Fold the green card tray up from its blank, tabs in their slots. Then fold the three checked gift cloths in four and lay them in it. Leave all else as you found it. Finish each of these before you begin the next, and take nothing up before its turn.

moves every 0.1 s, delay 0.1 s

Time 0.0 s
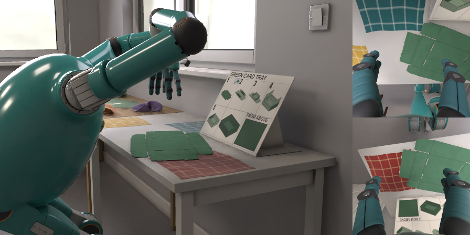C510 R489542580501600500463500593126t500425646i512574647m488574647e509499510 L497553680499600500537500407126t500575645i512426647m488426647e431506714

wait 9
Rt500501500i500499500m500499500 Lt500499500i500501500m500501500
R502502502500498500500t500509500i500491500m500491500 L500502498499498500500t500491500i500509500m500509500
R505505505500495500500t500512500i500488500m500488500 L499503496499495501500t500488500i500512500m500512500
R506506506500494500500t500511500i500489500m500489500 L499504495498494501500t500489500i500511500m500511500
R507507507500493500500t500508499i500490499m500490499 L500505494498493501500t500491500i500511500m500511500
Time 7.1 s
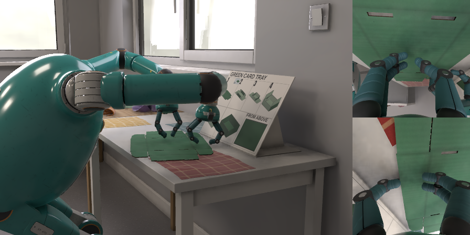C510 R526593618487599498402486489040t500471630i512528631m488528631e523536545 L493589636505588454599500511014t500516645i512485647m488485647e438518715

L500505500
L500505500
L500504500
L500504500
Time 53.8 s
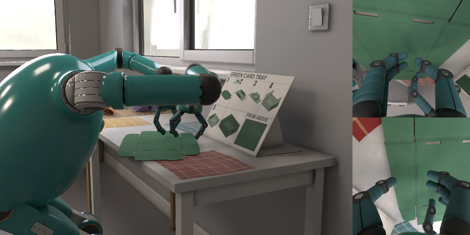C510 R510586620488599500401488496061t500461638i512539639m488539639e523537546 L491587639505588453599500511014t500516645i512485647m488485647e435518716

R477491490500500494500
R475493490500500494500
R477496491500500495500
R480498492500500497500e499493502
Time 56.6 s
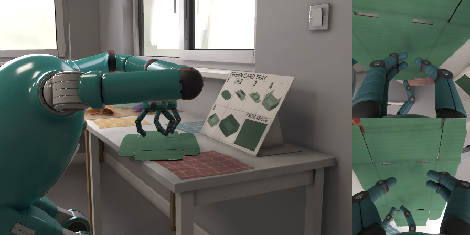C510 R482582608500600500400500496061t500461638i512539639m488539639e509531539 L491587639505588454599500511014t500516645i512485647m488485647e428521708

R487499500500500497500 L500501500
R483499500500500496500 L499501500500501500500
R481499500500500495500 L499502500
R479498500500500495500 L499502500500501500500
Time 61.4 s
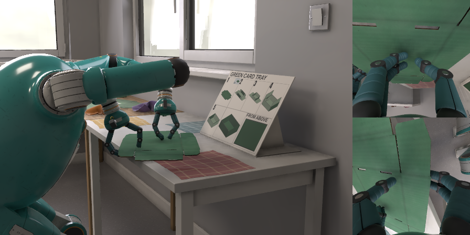C510 R459596604537593501407537496061t500461638i512539639m488539639e500526568 L490592638502588453600500504014t500516645i512485647m488485647e429524708

R502500500
Ri500499500m500499500 Li500498501
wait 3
R500497500
R500495501
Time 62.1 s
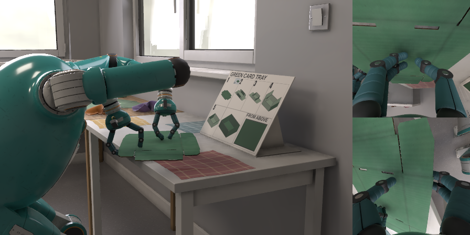C510 R460595604537593501407537496061t500460638i512539639m488539639e501526567 L490592638502588453600500504014t500516645i512485647m488485647e429524708

R500493501500499501500i500499500
R501492500500499502500
R502491500500500503500
R503491501500500503500i500498499m500498499
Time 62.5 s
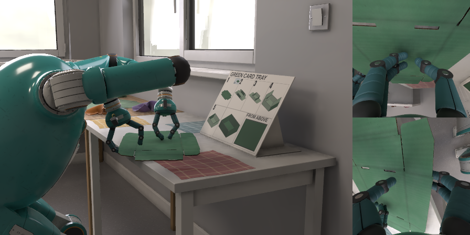C510 R460593604536593501407536496061t500460638i512539640m488539640e501524566 L490592638502588453600500504014t500516645i512485646m488485647e429524708

R504492501500500503500
R505492501500500504500 Li500498502
R505493501500500505500 L500506501
R506493501500501505500 L500506501
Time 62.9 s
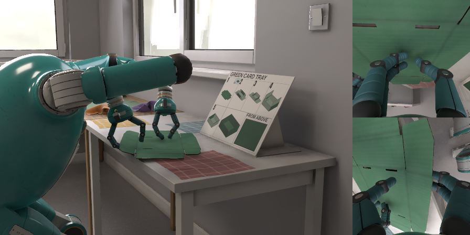C510 R461590604532595501405532495061t500460638i512539639m488539639e503522562 L490592638502588453600500504013t500516645i512486646m488485647e429524708

R506493502500501504500 L500506501i500495503
R507494502500500504500 L500505501
R507494502500500504500 Li500493504
R507494502500501504500i500497500 L499506500i500491504
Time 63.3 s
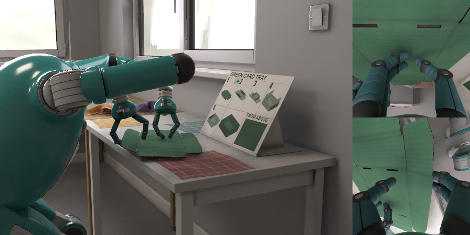C510 R463587604527596501404527495062t500460638i512539639m488540639e504522556 L490591639502588453600500504012t500516645i512489645m488485647e429524708

R506495502500501504500m500496500 Li500490504
R506496501500501504500 L499506500i500489505
R506497501500501503500i500497499 Li500487505
R505497502500500502500m500495499 L498505501i500486505
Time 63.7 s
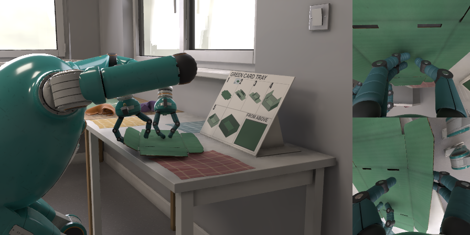C510 R465586604522598501402522495062t500460638i512539639m488540639e506522552 L490591638502588453600499504012t500516645i512490645m488485647e429524708

R503498502 Li500485505
L498506501i500484505
Ri500497500 L498506500i500482506
Li500481506
Rm500495499
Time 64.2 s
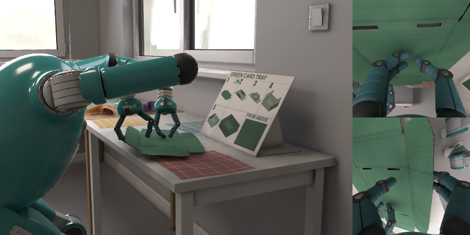C510 R466585604520598501402520495061t500461638i512539639m488539639e506522551 L490591638503588453600499504012t500516645i512490645m488485647e428523708

Li500480506
Li500479506
L497505500i500478506
L497506500i500477506
L497509500i500476505
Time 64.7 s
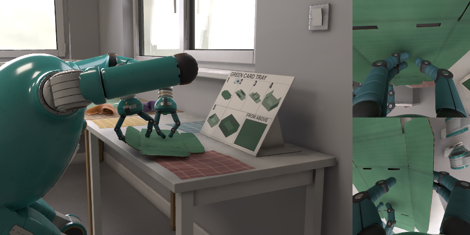C510 R466585604520598501402520495061t500460638i512538639m488539639e506522551 L491591639503588453600499504012t500516645i512489646m488485647e428523708

L497511500i500476505
Rm500495499 L497512500i500476505
L496513500
L496513500i500476506
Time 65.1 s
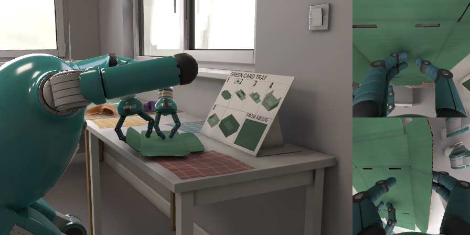C510 R466585605520598501402520495060t500460638i512538639m488538639e506522551 L491592639503588453600499504014t500516645i512486646m488485647e429524708

L496512500
L496512500
Ri500499499 L496513500i500476506
L496514500
L496515500
Rm500497499 Li500475506
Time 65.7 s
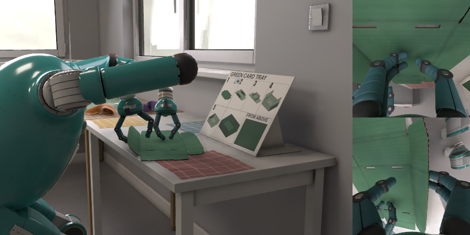C510 R466585605520598501402520495060t500460638i512538639m488538639e506522551 L491592639503588453600499504014t500516645i512486645m488485647e429524708

Ri500499500
L496515500
Li500474507
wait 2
R502499500500500502500 Li500473507
R503498501
R504498501500499503500m500497499
R505497501500498503500
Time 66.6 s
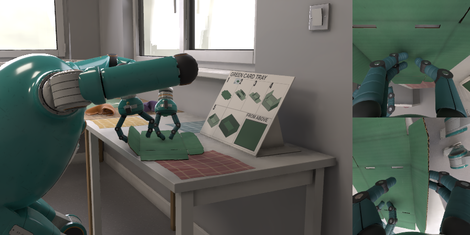C510 R466585605519598501402519495061t500460638i512538639m488538639e506522550 L491592639503588453600499504014t500516645i512486645m488485647e429524708

R506497502500498504500m500497499
R507497502499498504500m500497499
R509497502499499504500
R511497502500500504500
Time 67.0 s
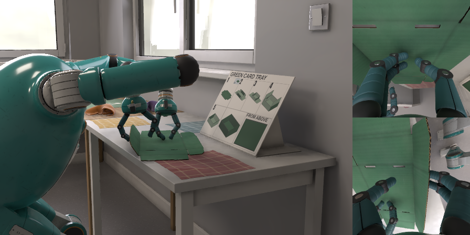C510 R468584605514599500401514492061t500460638i512539639m488539639e507523547 L491592639503588453600499504014t500516645i512486645m488485647e429524708

R512497502500500504500
R514498502500500504500
R515499502500500504500 Li500474507
R514500502500500505500i500497500
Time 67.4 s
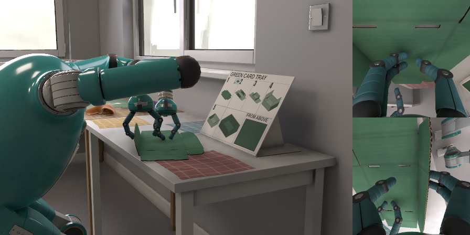C510 R473583605508600500401508492062t500460638i512540639m488539639e508524543 L491592639503588453600499504014t500516645i512486645m488485647e429524708

R513501502499500504500
R512502502499501503500i500496500e501501494
R511503501500501503500e500499494
R511503501500500503500m500495500e501502493
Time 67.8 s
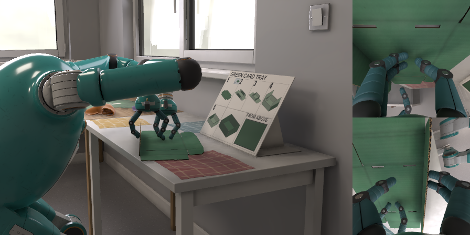C510 R477583606502600500400502492062t500460638i512539639m488539639e508525539 L491592639503588453600499504014t500516645i512486645m488485647e429524708

R510503501
R509504502500500501500
hold
hold
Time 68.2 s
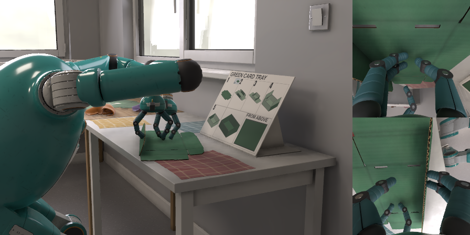C510 R480583606499600500400499491061t500460638i512538639m488538639e509526537 L491592639503588453600499504014t500516645i512486645m488485647e429524708

Li500475507
Ri500497499m500497500
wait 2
R499501500
R496501500
R493501500i500498500m500498500
R491501500
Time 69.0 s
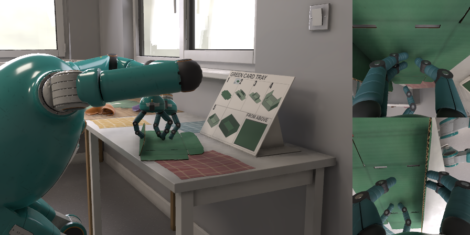C510 R479583606499600500400499491060t500460638i512538639m488537639e509526537 L491592639503588453600499504014t500516645i512486645m488485647e429524708

R490502500
R491502500m500499500
R492501500
R494501500i500499501
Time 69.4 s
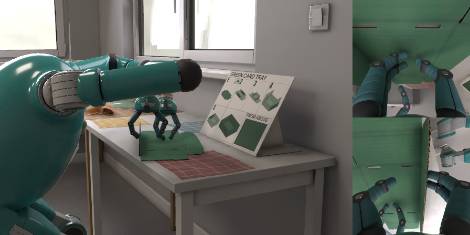C510 R475584606500600500400500491060t500460638i512537639m488537639e508526539 L491592639503588453600499504014t500516645i512486645m488485647e429524708

R497501500i500500501
Rm500499500
Rm500501500
hold
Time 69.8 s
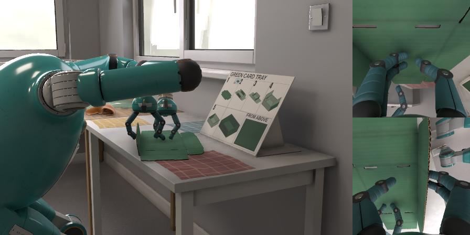C510 R473584606500600500400500492060t500460638i512538640m488537639e508526540 L491592639503588453600499504014t500516645i512486645m488485647e429524708

Li500476507
Ri500500499
hold
hold
hold
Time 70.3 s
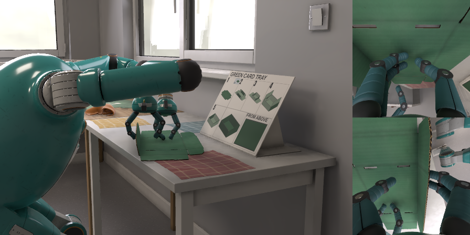C510 R473584606500600500400500492061t500460638i512539639m488539639e508526540 L491592639503588453600499504014t500516645i512486645m488485647e429524708

R502501501m500499500
hold
Ri500498500
hold
R501501501500501500500
L497515500500500503500
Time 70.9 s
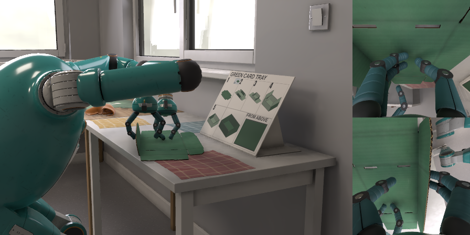C510 R473584606500600500400500491062t500460638i512539639m488539639e508526540 L491592639503588453600499504014t500516645i512486645m488485647e429524708

L497515500499500506500
Ri500498500m500498500 L498515500499500507500
L498515500499501508500
R501500500 L498515500499501508500
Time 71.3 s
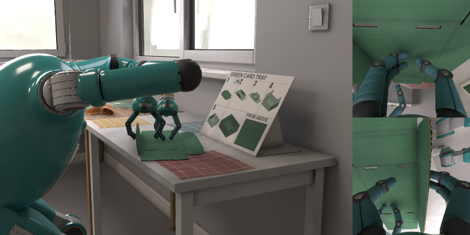C510 R473584606500600500400500492061t500460638i512539639m488539639e508526540 L491593639498588453600504504014t500516645i512486645m488485647e431525707

L497514500499500508500i500476507
Rm500498499 L497514500499500508500
Ri500498500 L497515500499500508500
L497514500500500506500
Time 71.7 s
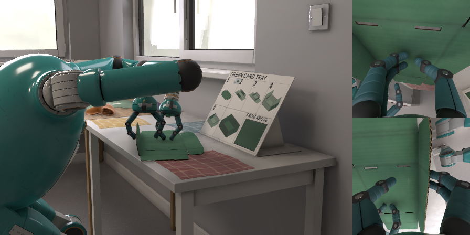C510 R473584606500600500400500492061t500460638i512539639m488539639e508526540 L492593639489587452599515504014t500516645i512486646m488485647e435526704

Ri500498500 L495514499500500504500
Lt500501501
Rm500498500
hold
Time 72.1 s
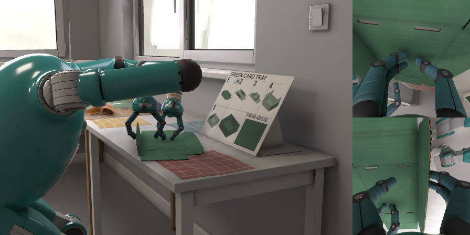C510 R473584606500600500400500492061t500460638i512538639m488538639e508526540 L492593639485586451598519504014t500515645i512484647m488485647e437527703

hold
R503500501 Lt500502502
R506499501 Li500479506
R507499501500499500500 Lt500503501i500479505
R508499501 Lt500503501
R509500501m500498500 L494515499i500480504
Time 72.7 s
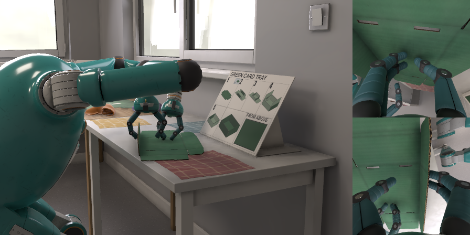C510 R475583606500600500400500492061t500460638i512539639m488539639e508526539 L492593639485586451598519504014t500515646i512483648m488485647e436527703

R510500501 Lt500503501i500480504
R511501501 Lt500504501i500481504
R511502501i500497499
R511503501
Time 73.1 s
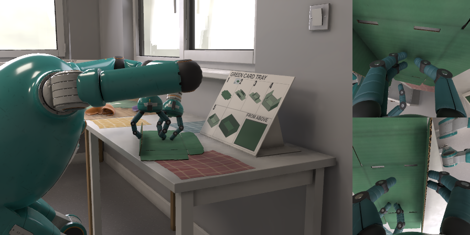C510 R478583606500600500400500491062t500460638i512539640m488539639e509526538 L492593639485586451598519504014t500515645i512483647m488485647e436527703

R511504501m500497500 Li500482505
R510505501i500496499 Lt500504502i500482504
R509505501
R509506501 Lt500505502i500483504
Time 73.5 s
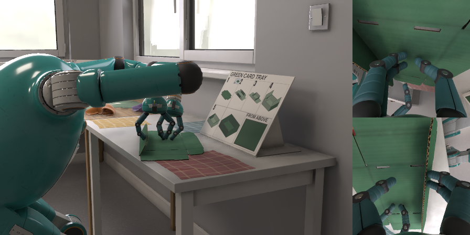C510 R482585606500600500400500491062t500460638i512540639m488540640e509528537 L492593639485586451598519504014t500515645i512484647m488485647e436527703

R508506501m500496500
R507506501
R506505501i500495500 Li500485504
Rm500495499e500498499
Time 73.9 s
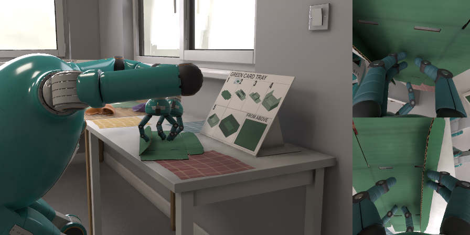C510 R485587607499600500400499491062t500460638i512539639m488540640e509529536 L492593639485586451598519504015t500515645i512483647m488485647e436527703

Lt500505503i500486504
hold
Rm500494499 Li500487504
Ri500494500 Lt500506503
Ri500493500m500493499 Lt500506502i500489503
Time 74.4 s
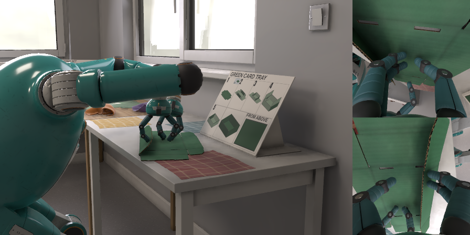C510 R485587607499600500400499491062t500460638i512540639m488540639e509528536 L492593639486586451598519505015t500515646i512482648m488485647e436527703

hold
Li500490503
Rm500493499
Ri500493500 Li500491503
Ri500492500m500493499 Lt500506503
R500501500 Li500492502
R498499500500500498500m500492499
R495498499i500493499 Li500493502
R493497499500501498500m500495500 Li500494502
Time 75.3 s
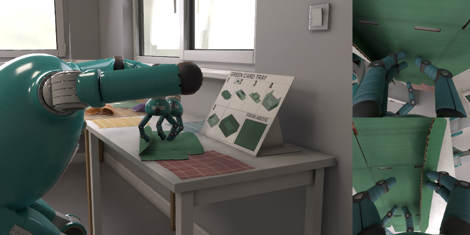C510 R484586607500600500400500491059t500461638i512537640m488537639e509528536 L492593639486586451598519505015t500515645i512482648m488485647e436527703

R490496499m500498500 Lt500507503i500495502
R489496499i500499500
R488498499m500501501 Lt500508502i500496501
R487499499i500502500m500502501 Li500497501
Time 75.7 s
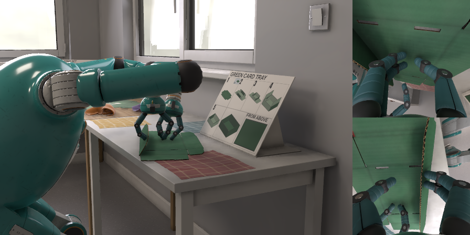C510 R480584606502600500400502492056t500460638i512533639m488533638e509526538 L492593639486586451598519505015t500515645i512482648m488485647e436527703

R487500499i500502500m500503501
R488500499i500503500m500503500 Li500498501
R489501500i500503500m500503500 Lt500507503
R490502500 Lt500501501i500502499m500502499
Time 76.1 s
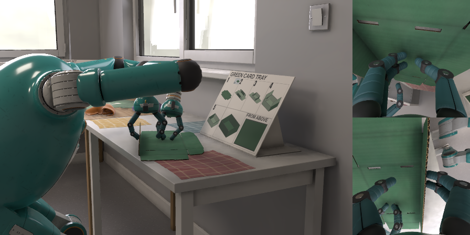C510 R475584606502600500400502492058t500460638i512536639m488536639e508526540 L492593639486586451598519505016t500516645i512482647m488485647e436527703

R491503500i500502500m500502500 Lt500496499i500505498m500505498
R493503500 Lt500492497i500508497m500507497
R496502500 Lt500490497i500511497m500508497
Lt500490496i500511497m500507497
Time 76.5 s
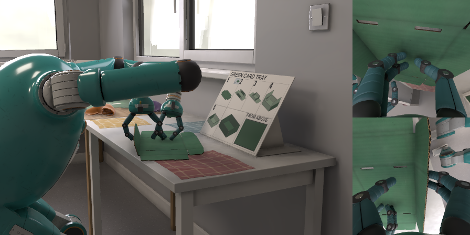C510 R470585605502600500400502492060t500460638i512538639m488538639e508526542 L492593639485586451598519504011t500513643i512483645m488489645e436527703

Lt500494498i500509499
Lt500509504i500498504m500492503
L501512502
Li500497505
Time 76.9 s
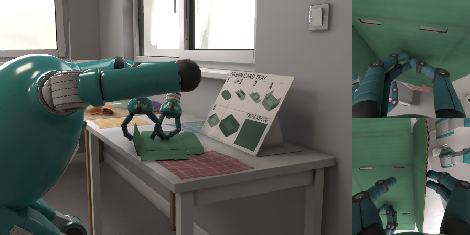C510 R470585605502600500400502492061t500460638i512538639m488538639e508526542 L491594638483586451598521504000t500506641i512487643m488493643e436528703

R501500500t500502497i500496494m500496494 Lt500504503i500498504m500499502
R501493501500500501500t500505492i500495493m500495493 L499509501i500501502
R501485502500499502500t500505493i500495493m500495493e499489498 L499505501m500502500
R502484502i500501500m500496496 L499503500500500498500t500502501i500498501
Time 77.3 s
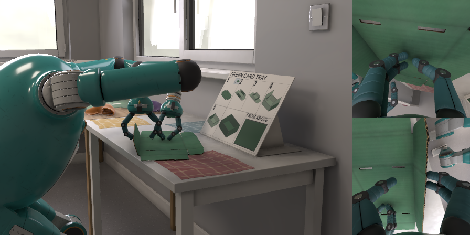C510 R470584605501600500400501492055t500463636i512535635m488535635e508526542 L491593638484586451598521504007t500510644i512486645m488487647e437527703

R505487501500500501500i500501502 L498502500500500497500t500495498i500504499m500507497
R515491503t500501499m500498499 L498501500501500496500t500488495i500509497m500511496
R525494506t500502499i500500501 L498500500501500495500t500489495i500508497
R531497508t500502501i500497498m500499499 L497500500500499494500t500507503i500500502m500496502
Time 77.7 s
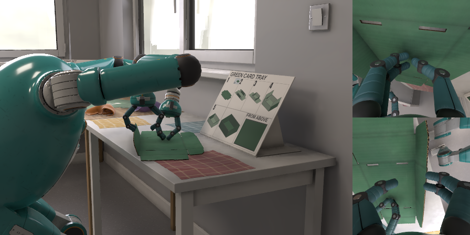C510 R473578606500600500400500491050t500466630i512535634m488531631e508522540 L490593638486587452598518504000t500507643i512488645m488492645e435527704

R532499508t500499502i500499499 L496499499500499494500t500510504
R521500504500500500500t500501500i500498499m500498499 L497499499500500496500i500495503
Rt500507497i500495499m500494498 Li500495503
Rt500500499i500500499m500501500 L500501500i500495502
